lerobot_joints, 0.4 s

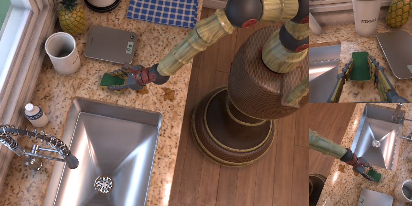R joints -26 19 46 83 -110 23 -44, 715 225 950, 69 -7 -72, -10 -99 0, 50. Torso joints 287. Camera 493 864 2450, 2 -36 -93, -98 -18 5
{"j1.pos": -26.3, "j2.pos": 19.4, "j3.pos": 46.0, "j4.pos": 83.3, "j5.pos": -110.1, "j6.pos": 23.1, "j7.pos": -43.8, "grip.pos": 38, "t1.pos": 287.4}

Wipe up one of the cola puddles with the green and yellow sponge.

{"j1.pos": -26.3, "j2.pos": 19.7, "j3.pos": 46.0, "j4.pos": 83.2, "j5.pos": -110.0, "j6.pos": 23.1, "j7.pos": -43.9, "grip.pos": 32, "t1.pos": 287.3}
